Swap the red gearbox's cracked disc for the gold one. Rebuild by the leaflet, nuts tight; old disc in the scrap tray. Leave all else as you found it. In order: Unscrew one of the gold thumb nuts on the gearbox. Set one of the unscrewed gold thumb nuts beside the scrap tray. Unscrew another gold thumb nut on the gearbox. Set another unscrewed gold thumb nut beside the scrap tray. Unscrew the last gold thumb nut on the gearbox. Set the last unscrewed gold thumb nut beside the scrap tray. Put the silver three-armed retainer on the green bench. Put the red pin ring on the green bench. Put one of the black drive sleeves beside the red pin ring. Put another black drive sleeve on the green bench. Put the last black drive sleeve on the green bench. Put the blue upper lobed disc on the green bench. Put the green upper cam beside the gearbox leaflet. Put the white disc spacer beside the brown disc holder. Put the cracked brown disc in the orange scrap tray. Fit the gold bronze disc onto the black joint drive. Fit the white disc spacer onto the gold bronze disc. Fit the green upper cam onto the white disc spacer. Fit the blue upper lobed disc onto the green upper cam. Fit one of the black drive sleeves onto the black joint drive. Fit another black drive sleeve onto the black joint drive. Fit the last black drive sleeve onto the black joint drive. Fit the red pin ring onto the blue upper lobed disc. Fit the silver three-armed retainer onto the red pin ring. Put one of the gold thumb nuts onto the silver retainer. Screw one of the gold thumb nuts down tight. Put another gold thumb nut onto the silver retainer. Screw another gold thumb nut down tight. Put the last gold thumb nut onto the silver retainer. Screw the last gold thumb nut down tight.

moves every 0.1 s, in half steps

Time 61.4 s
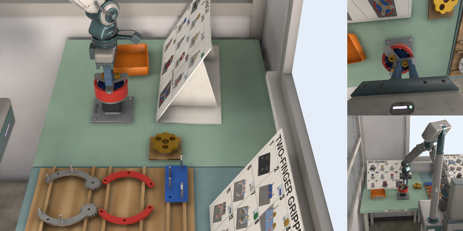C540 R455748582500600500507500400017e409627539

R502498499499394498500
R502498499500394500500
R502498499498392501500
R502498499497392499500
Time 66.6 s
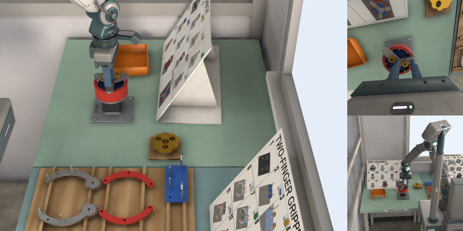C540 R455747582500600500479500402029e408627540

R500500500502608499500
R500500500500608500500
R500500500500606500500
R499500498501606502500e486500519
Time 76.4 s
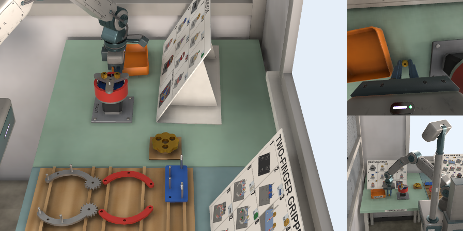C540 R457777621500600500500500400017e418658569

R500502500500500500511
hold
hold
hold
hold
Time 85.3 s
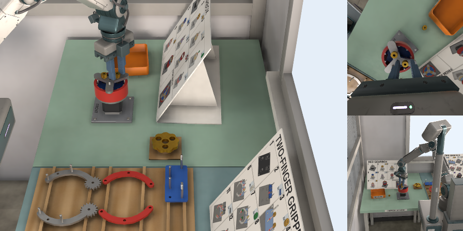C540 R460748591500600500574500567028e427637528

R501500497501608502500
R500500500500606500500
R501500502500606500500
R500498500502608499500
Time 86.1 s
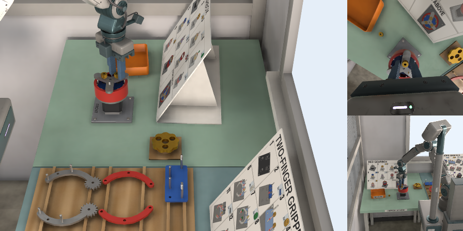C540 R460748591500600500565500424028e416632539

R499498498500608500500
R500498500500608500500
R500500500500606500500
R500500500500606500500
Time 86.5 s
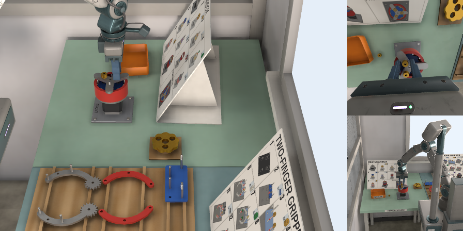C540 R460748590500600500491500400028e411631545

R500500500500608500500
R500500500500608500500
R499500498502606499500
R497500499502606499500
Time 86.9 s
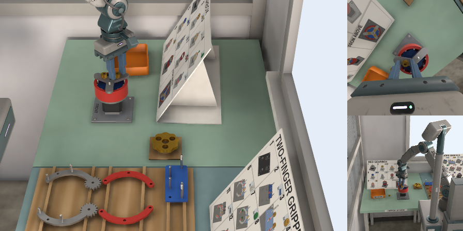C540 R460748590500600500423500437028e406631551

R500500500501608502500
R500500500501608502500
R500500500500606500500
R500500500500606500500
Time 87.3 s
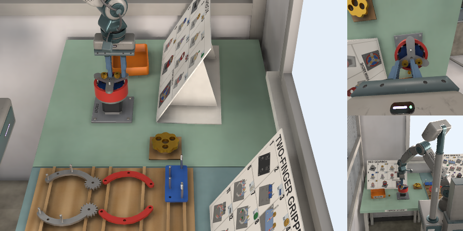C540 R460748590500600500401500511028e401632557

R500500500500606500500
R500500500500598500500
R497500499500584500500
R500500500500550500500
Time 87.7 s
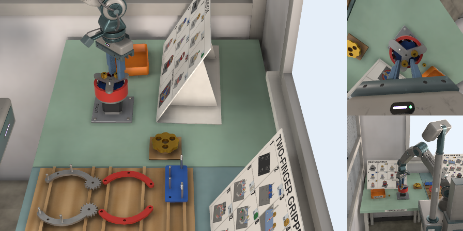C540 R460748590500600500433500574028e397634562

R502500499500518500500
hold
hold
R500500500500500500482
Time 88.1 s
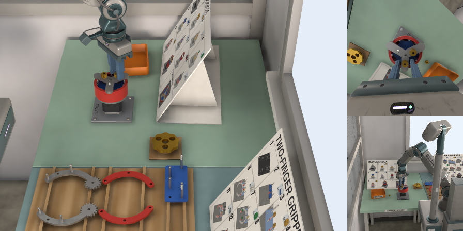C540 R460748590500600500439500579028e397634563

hold
hold
hold
R498500501500494500500
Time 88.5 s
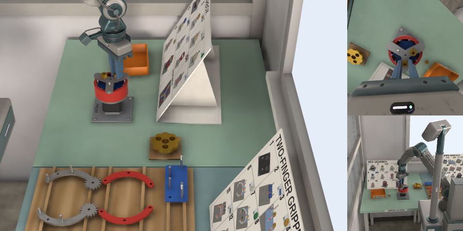C540 R460748590500600500439500579017e397634563

R498500501500464500500
R498500501500430500500
R500500500500406500500
R500500500500396500500
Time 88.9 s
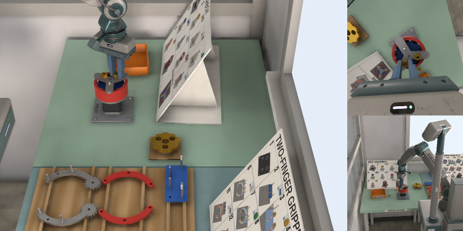C540 R460748590500600500407500537017e399633560

R500500500500394500500
R500500500500394500500
R500500500500392500500
R498500501500392500500
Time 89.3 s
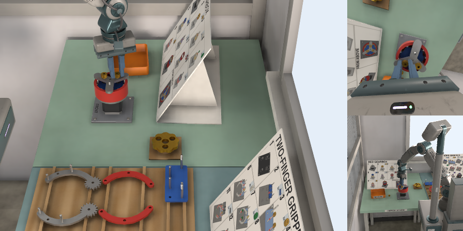C540 R460748590500600500409500459017e404631554

R498500501500394500500
R498498501500394500500
R500498500500392500500
R500498500500392500500
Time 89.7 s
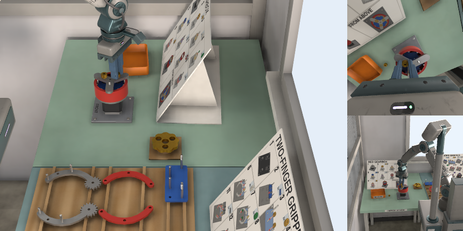C540 R460748590500600500466500406017e409631548

R500498500500392500500
R500498500500394500500
R500498500500394500500
R500498500500392500500
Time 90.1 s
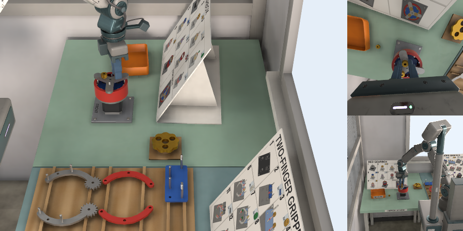C540 R460748590500600500543500410017e413631542

R500498500499392498500
R500498500499394498500
R500498500500394500500e528508468
R500498500500392500500
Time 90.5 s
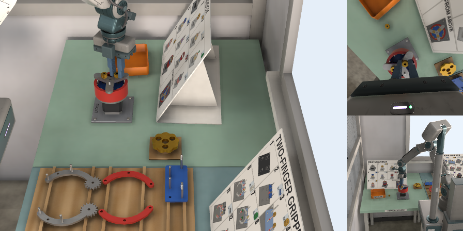C540 R460748591500600500595500468017e419632536

R500498500500392500500
R500498500500392500500
R498498501500394500500
R498498501499394498500
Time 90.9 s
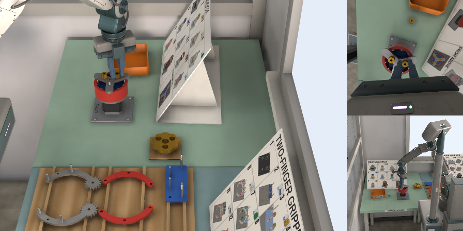C540 R460748591500600500589500546017e424635530

R498498501499392498500
R500498500500392500500
R500498500500394500500
R500498500500394500500
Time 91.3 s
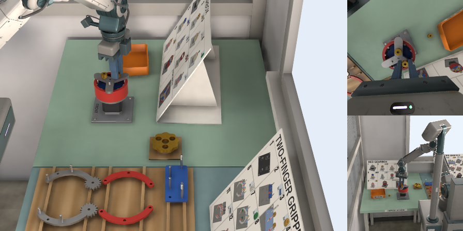C540 R460747591500600500529500596017e429638525

R500498500498392501500
R498498501498392501500
R498500501500392500500
R498500501500394500500e529532470
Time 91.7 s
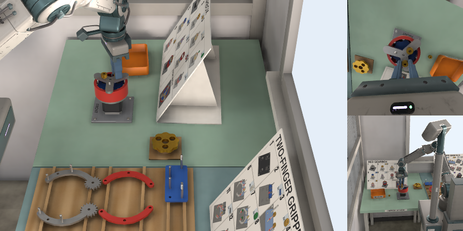C540 R460747591500600500452500587017e435643519

R498500501500402500500
R498500501500416500500
R498500501500448500500
hold
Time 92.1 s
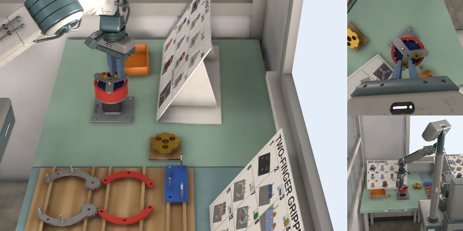C540 R460747591500600500415500553017e439648515

hold
hold
R500500500500500500511
hold
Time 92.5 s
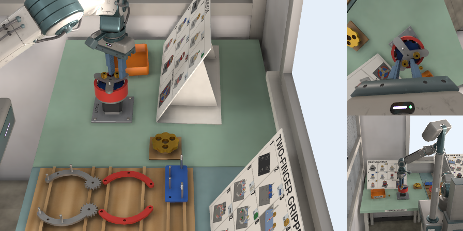C540 R460747591500600500415500553028e439648515

R500500500
hold
R500500500501520502500
R499500498501554502500
R499500498500582500500
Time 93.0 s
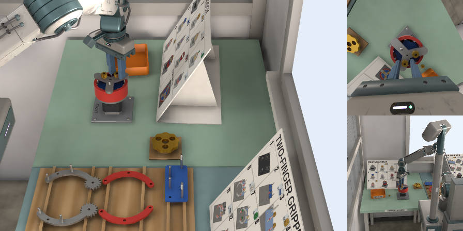C540 R460747591500600500426499567028e438647516

R500500500500598500500
R500498500500606500500
R500498500500608500500
R500498500500608500500
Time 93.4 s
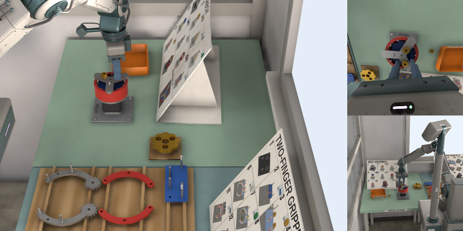C540 R460747591500600500493500600028e433641521

R500500500500608500500
R500500500500606500500
R500500500500606500500
R500498500500608500500
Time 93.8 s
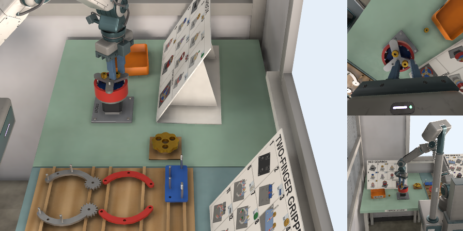C540 R460747591500600500567500575028e427637527

R500498500500608500500
R499500498500606500500
R500500500500606500500
R500500500500608500500
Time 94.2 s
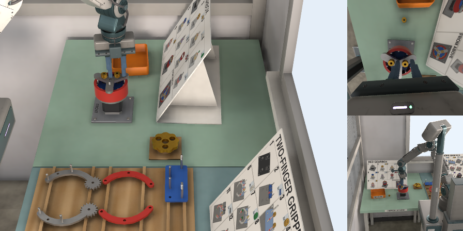C540 R460747591500600500600500504028e421634533

R500498500500608500500
R500498500502606499500
R499500498502606499500
R499500498500606500500
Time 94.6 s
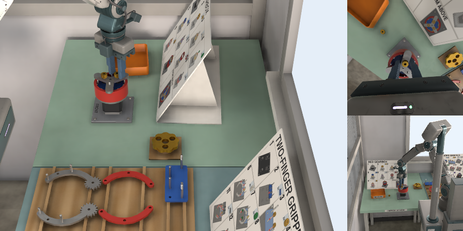C540 R460747591500600500573500431028e416631539

R500500500501608502500
R500500500501608502500
R500500500500606500500
R500500500500606500500
